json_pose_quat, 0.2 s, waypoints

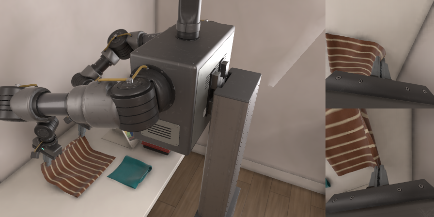R 588 -88 109, 22 0 -97, 97 0 22, 3. L 587 134 109, 22 1 -98, 98 0 22, 2. Base. Camera -228 745 977, 36 -76 -54, -90 -44 2
{"right": {"position": [0.588, -0.088, 0.109], "rotation": [0.079, 0.703, 0.703, 0.079], "gripper": 0.003}, "left": {"position": [0.587, 0.134, 0.109], "rotation": [0.077, 0.702, 0.704, 0.080], "gripper": 0.002}, "base": [0.000, 0.000, 0.000]}

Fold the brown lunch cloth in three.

{"right": {"position": [0.543, -0.089, 0.085], "rotation": [0.093, 0.701, 0.701, 0.096], "gripper": 0.000}, "left": {"position": [0.543, 0.133, 0.084], "rotation": [0.095, 0.699, 0.702, 0.095], "gripper": 0.000}}
